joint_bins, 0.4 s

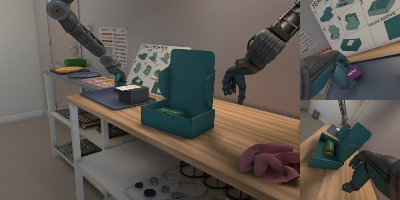R joints -36 55 -102 96 -96 -88 120, -188 -242 1013, 19 -1 -98, 91 39 17, 60, tips 15 9 125, 21 84 125, 4 84 125, -12 84 122. L joints 24 50 -76 82 5 -19 59, 433 270 886, 0 0 -100, -93 36 0, 38, tips 15 -20 124, 21 -73 125, 4 -72 126, -13 -71 121. Torso joints 744. Base. Camera -1119 -41 1250, 96 9 -27, 9 -100 0

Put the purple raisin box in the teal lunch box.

128 128 128 128 128 128 128 160 128 128 128 128 128 128 128 128 128 128 128 128 133 168 126 200 136 94 133 61 128 128 128 128 128 128 128 128 128 128 128 128 128 128 128 128
